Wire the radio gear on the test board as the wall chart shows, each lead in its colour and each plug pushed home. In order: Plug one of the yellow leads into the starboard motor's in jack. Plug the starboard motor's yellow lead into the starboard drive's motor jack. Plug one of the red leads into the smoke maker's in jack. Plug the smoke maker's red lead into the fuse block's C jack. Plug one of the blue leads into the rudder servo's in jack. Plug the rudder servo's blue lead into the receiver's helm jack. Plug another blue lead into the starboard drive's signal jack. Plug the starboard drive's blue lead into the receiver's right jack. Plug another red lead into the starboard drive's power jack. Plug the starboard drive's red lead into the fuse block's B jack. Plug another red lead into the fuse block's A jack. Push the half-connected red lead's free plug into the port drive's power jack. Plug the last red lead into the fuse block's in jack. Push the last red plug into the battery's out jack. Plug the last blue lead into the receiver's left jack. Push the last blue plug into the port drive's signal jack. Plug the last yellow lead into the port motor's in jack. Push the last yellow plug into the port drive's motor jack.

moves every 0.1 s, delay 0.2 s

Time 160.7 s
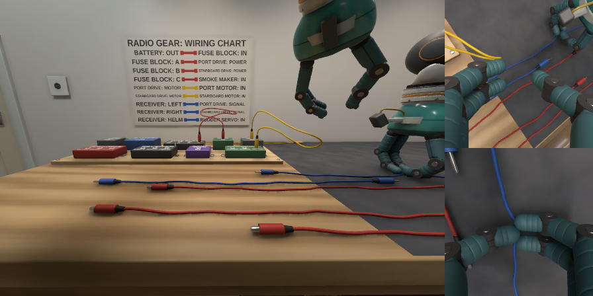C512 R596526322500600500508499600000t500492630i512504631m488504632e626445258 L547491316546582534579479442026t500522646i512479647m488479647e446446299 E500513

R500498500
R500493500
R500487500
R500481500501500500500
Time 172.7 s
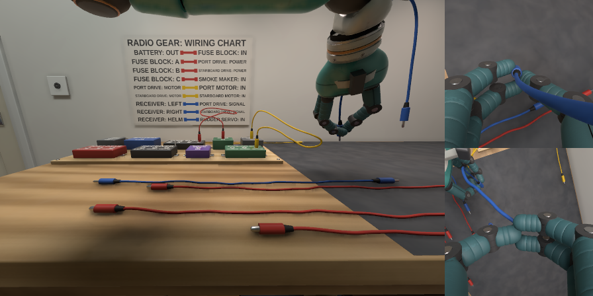C512 R583446333484591539530467590000t500493630i512503631m488503631e624430257 L562505331542577548589477460000t500508645i512488647m488498644e462456301 E500513

R486484501498509505500 L471476506498501504500
R483488501498509505500 L470481506498501504500t500492497i500513495
R480491501498509504500 L468486507497501504500
R477496502498509504500 L466492507497501504500
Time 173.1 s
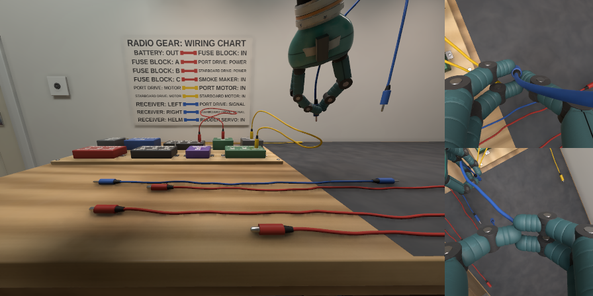C512 R576433330483591538546474585000t500493630i512503631m488503631e617422256 L546490330538582543589481459000t500508645i512488647m488498644e450445298 E500513

R474501502498509505500 L464497507498501504500
R472505502498509505500 L463499508498501504500
R470506502498509504500 L462500508497501505500
R467506502498509505500e488492508 L462500507497501505500
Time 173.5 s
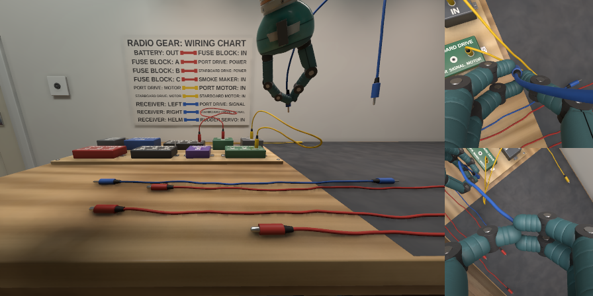C512 R567431330482591537558479579000t500493630i512503631m488503631e613419260 L533486332534585540589484458000t500508645i512488647m488498644e438443298 E500513

R466507502498509505500 L463500508498501504500
R464507501498509505500 L463500508498502504500
R464508502498509505500 L463500508497502504500
R462507502498509505500 L462499508497501504500
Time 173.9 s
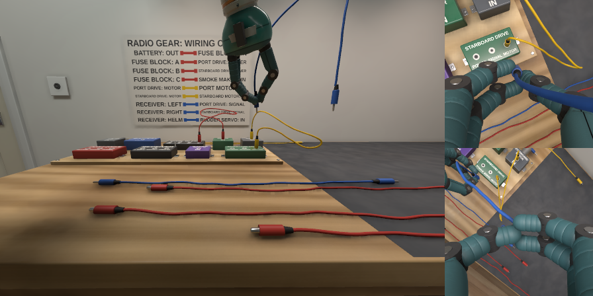C512 R551434331481591536571487569000t500493630i512503631m488503631e608417264 L514486336529589536589489457000t500508645i512488647m488498644e426443297 E500513

R461507501498509504500e479492511 L462500507498501504500
R460508501498509504500e478491510 L463500507498501504500
R460510500498509505500 L463501508497501504500
R461515500498509505500 L466504508497501504500
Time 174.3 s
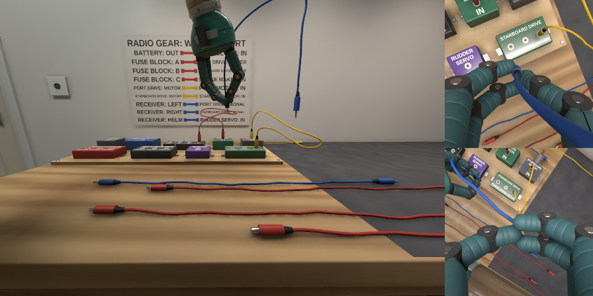C512 R534437332480591536581495559000t500493630i512503631m488503631e599414269 L497486339525592532589492455000t500508645i512488647m488498644e414444294 E500513

R464520500498509505500 L470510506498501504500
R468525500498509505500 L476518505498500504500
R474529500498508505500 L481527504498500504500e490508497
R480533501498508505500e492504507 L485533504e490511497
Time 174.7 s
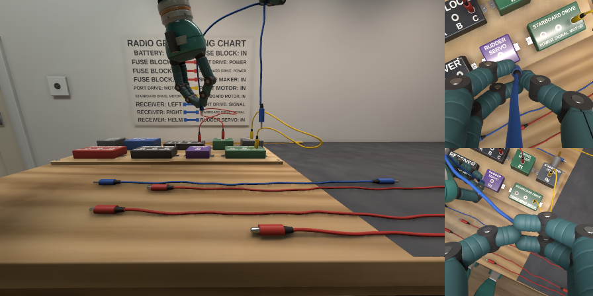C512 R517444332479591535588503547000t500493630i512503631m488503631e590413275 L482488341520594528588495454000t500508645i512488647m488498644e406445291 E500513

R485532502498508505500 L488532503
R491519501499505503500 L493520501
R498507500500502501500 L498507500
hold
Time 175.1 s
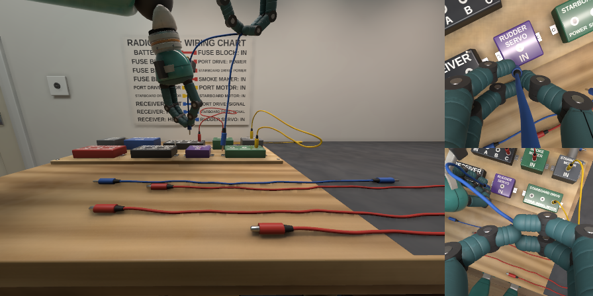C512 R509460337476591535593510535000t500493630i512503631m488503631e588418283 L476504347516595526589498454000t500508645i512488647m488498644e403453293 E500513

hold
hold
hold
hold
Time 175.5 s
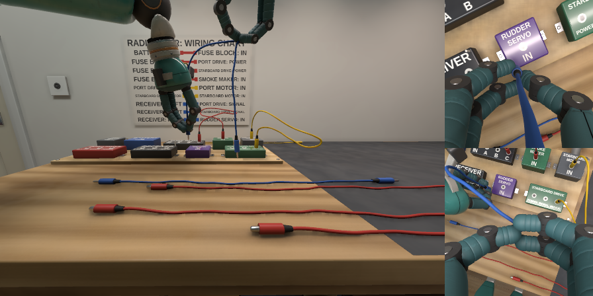C512 R507459333477590536594511533000t500493630i512503631m488503631e586415279 L474503343516595526589498454000t500508645i512488647m488498644e401451289 E500513

hold
hold
hold
hold
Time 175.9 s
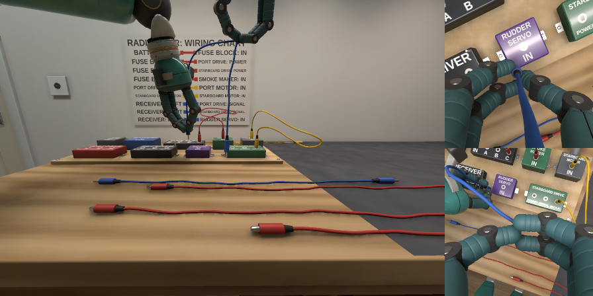C512 R507459333476590536594511533000t500493630i512503631m488503631e586415279 L474503343516595526589498454000t500508645i512488647m488498644e401451289 E500513

hold
hold
Lt500493497i500514494
hold
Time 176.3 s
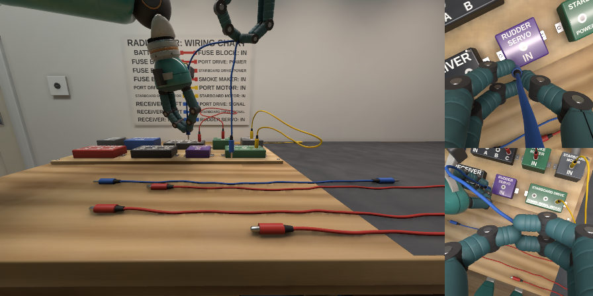C512 R507458333477590536594511533000t500493630i512503631m488503631e586415279 L474503343516595526589498454000t500508645i512488647m488498644e401451289 E500513

hold
hold
hold
hold
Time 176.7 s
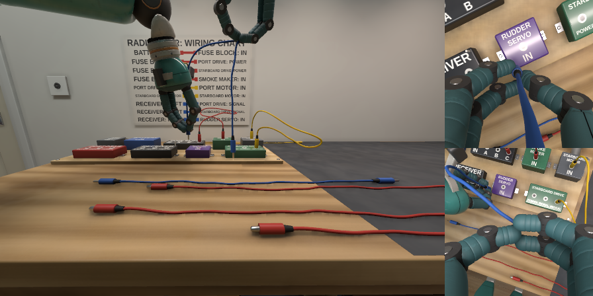C512 R507458333477590536594511533000t500493630i512503631m488503631e586415279 L474503343516595526589498454000t500508645i512488647m488498644e401451289 E500513

hold
hold
hold
hold
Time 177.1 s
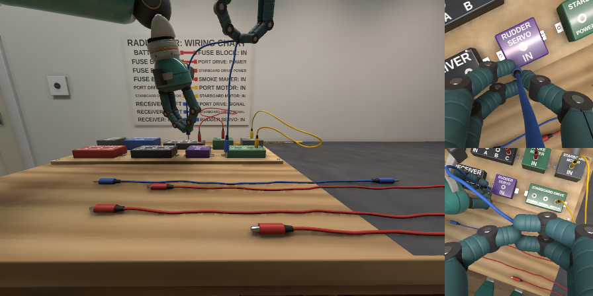C512 R507458333477590536594511533000t500493630i512503631m488503631e586415279 L474503343516595526589498454000t500508645i512488647m488498644e401451289 E500513

hold
hold
hold
hold
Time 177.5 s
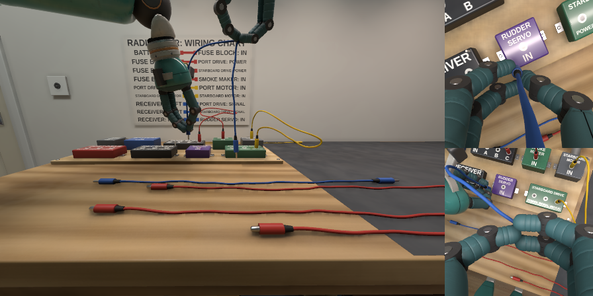C512 R507458333477590536594511533000t500493630i512503631m488503631e586415279 L474503343516595526589498454000t500508645i512488647m488498644e401451289 E500513

hold
hold
hold
hold
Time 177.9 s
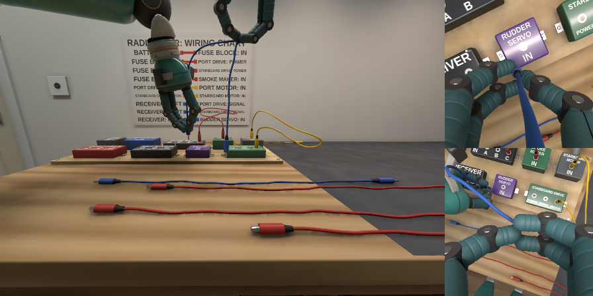C512 R507458333477590536594511533000t500493630i512503631m488503631e586415279 L474503343516595526589498454000t500508645i512488647m488498644e401451289 E500513

L505504505499501499500
L511507509
L512509510
R500500500 L510508510499500500500
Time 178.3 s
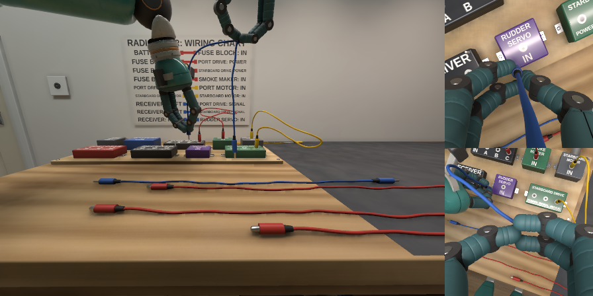C512 R507458333477590536594511533000t500493630i512503631m488503631e586415279 L475503344517595526588497453000t500508645i512488647m488498644e402451290 E500513

L507508507
L504507504
L501506502500500499500
L501505500
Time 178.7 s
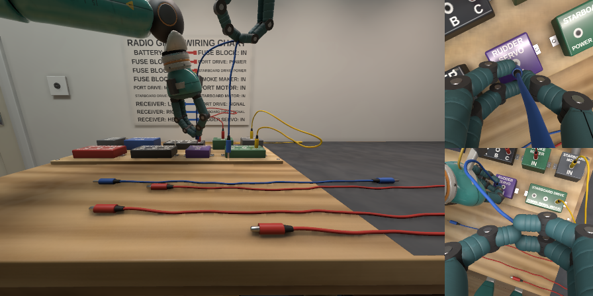C512 R507459333477590536594511533000t500493630i512503631m488503631e586415279 L479506348518595524588496453000t500508645i512488647m488498644e407454293 E500513

L500505499
L500505500
L500505500
L500505500
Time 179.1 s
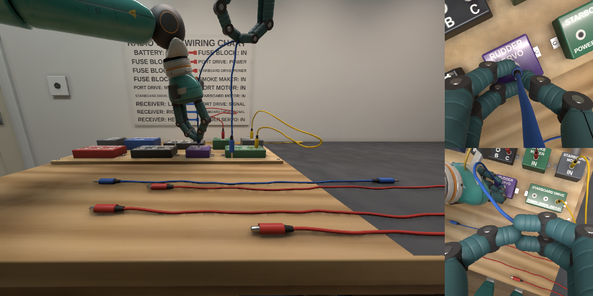C512 R507458333477590536594511533000t500493630i512503631m488503631e586415279 L480509348518595524588495453000t500508645i512488647m488498644e407455293 E500513

hold
L500503500
hold
hold
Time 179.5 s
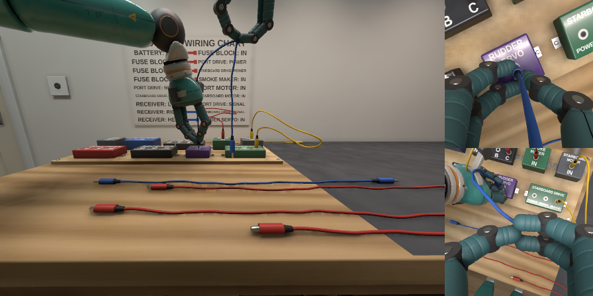C512 R507458333477590536594511533000t500493630i512503631m488503631e586415279 L480510348518595524588495453000t500508645i512489647m488498644e407456293 E500513

hold
hold
hold
hold
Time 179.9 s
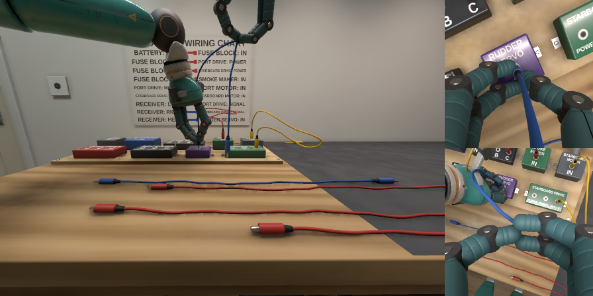C512 R507459333477590536594511533000t500493630i512503631m488503631e586415279 L480510348518595524588495453000t500508645i512489647m488498644e407456293 E500513

hold
hold
hold
hold
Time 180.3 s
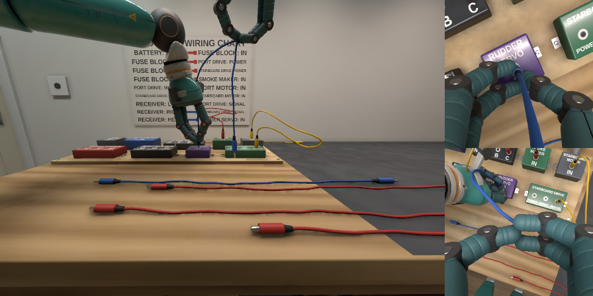C512 R507459333477590536594511533000t500493630i512503631m488503631e586415279 L480510348518595524588495453000t500508645i512489647m488498644e407456293 E500513

hold
L500502500t500486493i500518491m500506496
L500501500t500479488i500524487m500512493
Lt500478487m500512493
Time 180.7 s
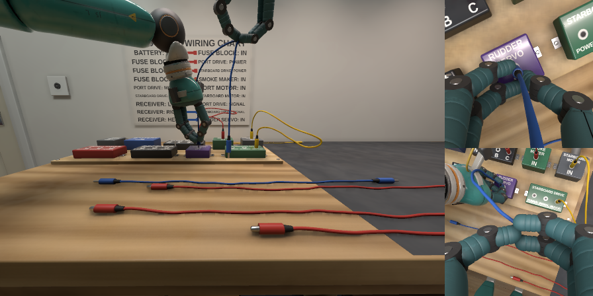C512 R507458333477590536594511533000t500493630i512503631m488503631e586415279 L480510348518595524588495453000t500508645i512489647m488498644e407456293 E500513

L500502500t500479488i500525487
L500504500m500509495
L500506500
L500509500
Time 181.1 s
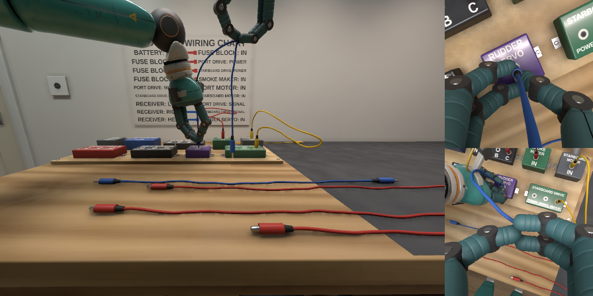C512 R509462337476590536593511534000t500493630i512503631m488503631e588418283 L481514352518595524588495453000t500507644i512489646m488502642e409459297 E500513

L500510500
L500511500
hold
hold
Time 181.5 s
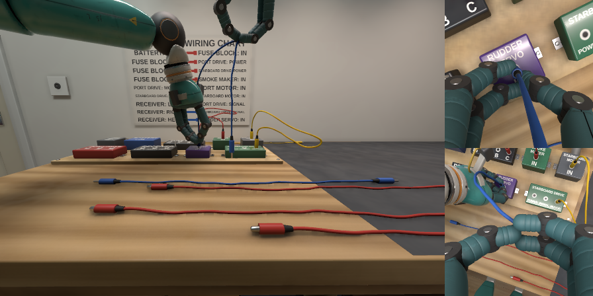C512 R507458333477590536594511533000t500493630i512503631m488503631e586415279 L480512348519595525588495453000t500507644i512489646m488502642e407456293 E500513

hold
hold
hold
hold
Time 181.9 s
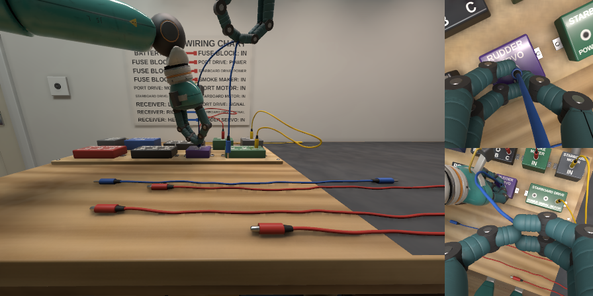C512 R507459333477590536594511533000t500493630i512503631m488503631e586415279 L480512349519595525588495453000t500507644i512489646m488502642e407457294 E500513

hold
hold
hold
hold
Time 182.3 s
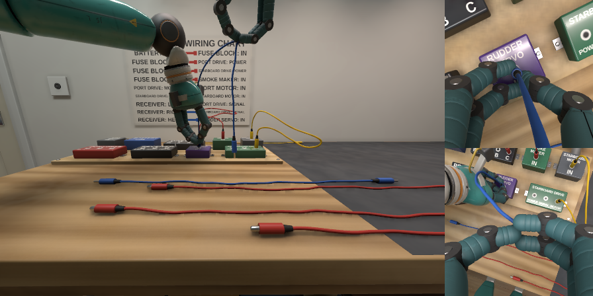C512 R507459333477590536594511533000t500493630i512503631m488503631e586415279 L480512349519595525588495453000t500507644i512489646m488502642e407457294 E500513

hold
hold
hold
L499509498t500481490
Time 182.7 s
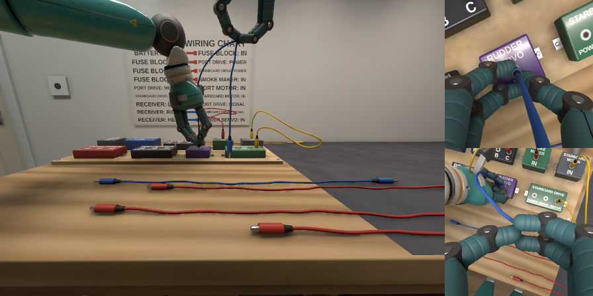C512 R507458333477590536594511533000t500493630i512503631m488503631e586415279 L480512349519595525588495453000t500507644i512489646m488502642e407457294 E500513

hold
L499510497
hold
hold
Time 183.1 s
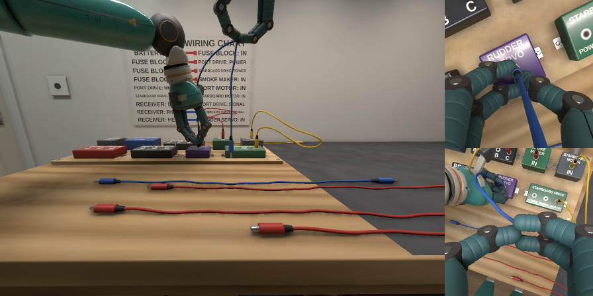C512 R507458333477590536594511533000t500493630i512503631m488503631e586415279 L480512348519595525588495453000t500507644i512489646m488502642e407457293 E500513

hold
hold
L499509499
hold
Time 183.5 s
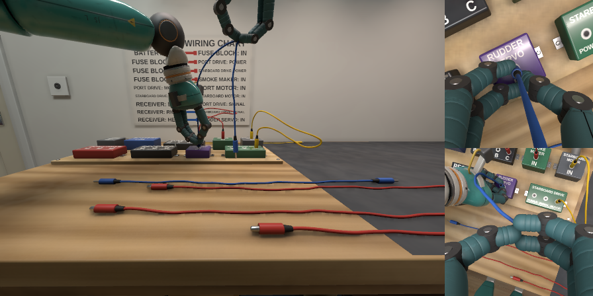C512 R507458333477590536594511533000t500493630i512503631m488503631e586415279 L480512348519595526588495453000t500507644i512489646m488502642e406457293 E500513

L500509500
hold
L500509500
hold
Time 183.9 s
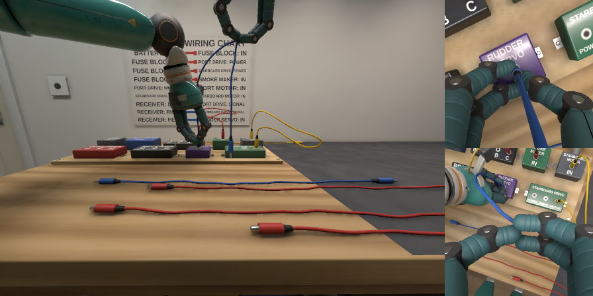C512 R507458333477590536594511533000t500493630i512503631m488503631e586415279 L480512349519595526588495453000t500507644i512489646m488502642e407457293 E500513

L499509499
hold
Li500526486
hold
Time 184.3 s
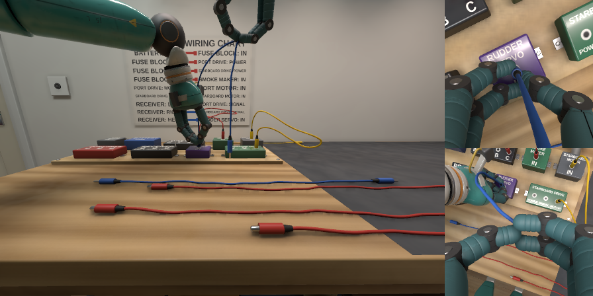C512 R507458333477590536594511533000t500493630i512503631m488503631e586415279 L480512349519595525588495453000t500507644i512489646m488502642e407457294 E500513

hold
hold
hold
hold
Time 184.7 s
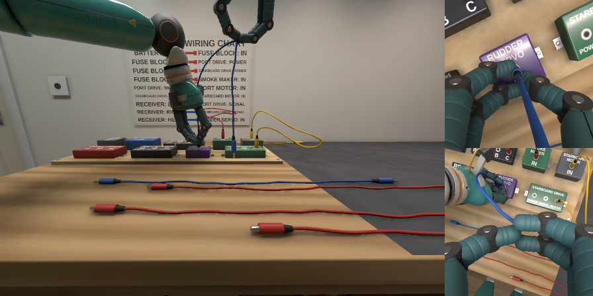C512 R507458333477590536594511533000t500493630i512503631m488503631e586415279 L480512349519595525588495453000t500507644i512489646m488502642e407457293 E500513

hold
hold
L499509498
L499510498
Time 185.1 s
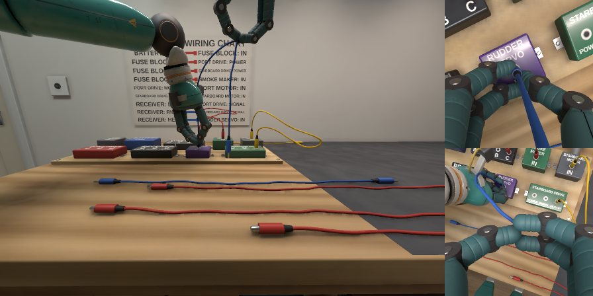C512 R507458333477590536594511533000t500493630i512503631m488503631e586415279 L480512349519595525588495453000t500507644i512489646m488502642e407457293 E500513

L499510497
hold
hold
hold
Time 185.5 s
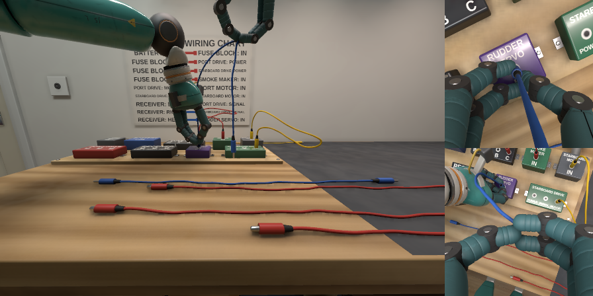C512 R507458333477590536594511533000t500493630i512503631m488503631e586415279 L480512348519595526588495453000t500507644i512489646m488502642e406457293 E500513

hold
L499509498
L500509499
L500509500
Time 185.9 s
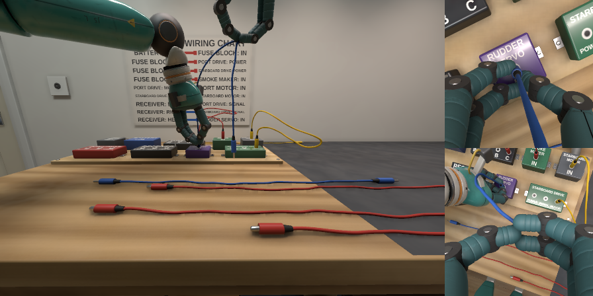C512 R507458333477590536594511533000t500493630i512503631m488503631e586415279 L480513348519595526588495453000t500507644i512489646m488502642e406457293 E500513

hold
hold
hold
hold
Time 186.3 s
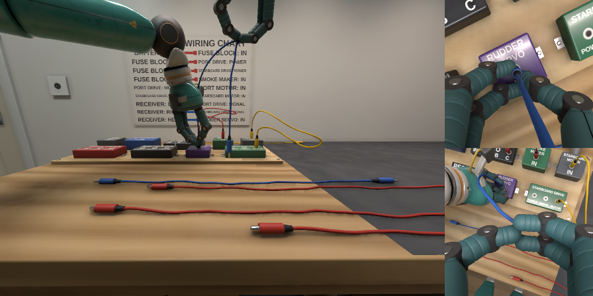C512 R507458333477590536594511533000t500493630i512503631m488503631e586415279 L480513349519595525588495453000t500507644i512489646m488502642e407457294 E500513

hold
hold
hold
L499507499
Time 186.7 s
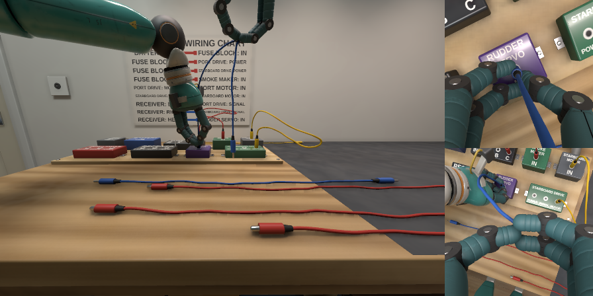C512 R507458333477590536594511533000t500493630i512503631m488503631e586415279 L480513349519595525588495453000t500507644i512489646m488502642e407457293 E500513

L499508499
hold
hold
hold
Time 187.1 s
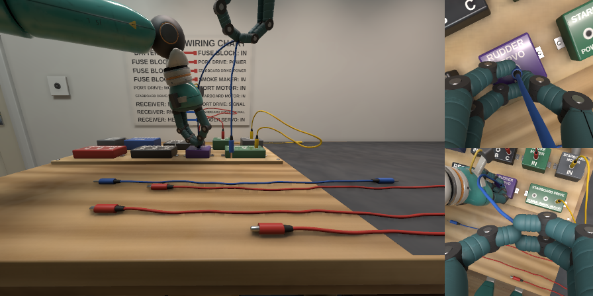C512 R507458333477590536594511533000t500493630i512503631m488503631e586415279 L480513348519595525588495453000t500507644i512489646m488502642e407457293 E500513

hold
L500505499
L500503499
L500500499
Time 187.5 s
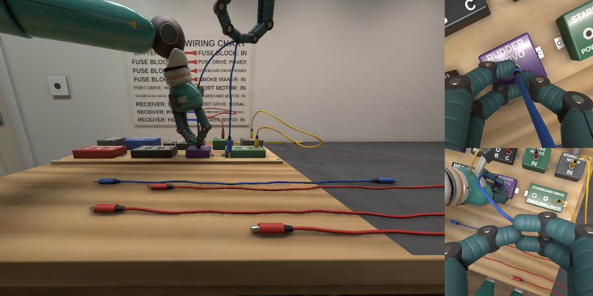C512 R507458333477590536594511533000t500493630i512503631m488503631e586415279 L480513349519595525588495453000t500507644i512489646m488502642e407457293 E500513

L500498499
hold
hold
hold
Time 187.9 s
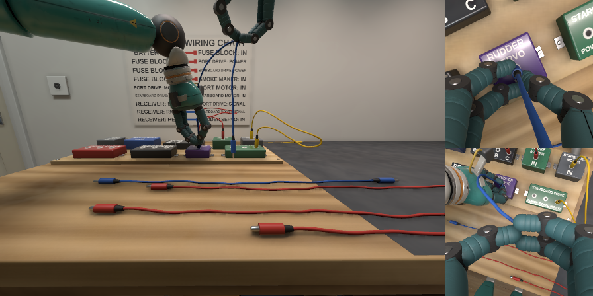C512 R509462337476590536593511534000t500493630i512503631m488503631e588418283 L481516352518595524588495453000t500507644i512489646m488502642e409460297 E500513

hold
hold
hold
hold
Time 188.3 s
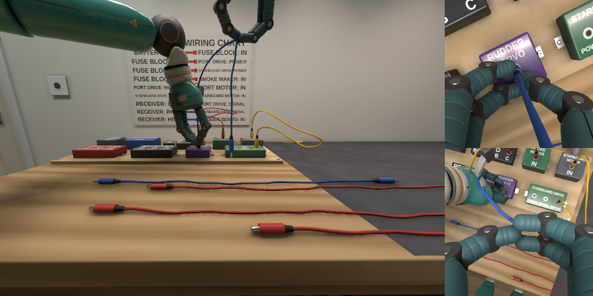C512 R508462337476590536593511534000t500493630i512503631m488503631e588418283 L481516352518595524588495453000t500507644i512489646m488502642e409460297 E500513

Lt500488494i500517492m500505497
L500499499t500498499i500503499m500501500
Lt500501500i500499500m500499500
Lt500502500i500498500m500498500
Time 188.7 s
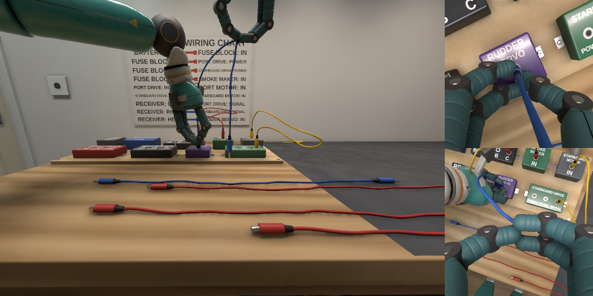C512 R508462337476590536593511534000t500493630i512503631m488503631e588418283 L481516352518595524588495453000t500507645i512489646m488502642e409460297 E500513

Lt500503500i500497500m500497500
Lt500507500i500495499m500491501
Lt500509500i500492499m500486503
Lt500508500m500486503
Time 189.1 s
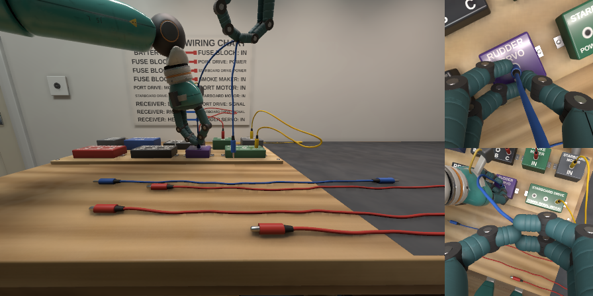C512 R507458333477590536594511533000t500493630i512503631m488503631e586415279 L480513348518595524588495453000t500509645i512486647m488500642e407457293 E500513

Li500498501m500489503
Lt500503501i500502501m500493502
hold
Li500502500
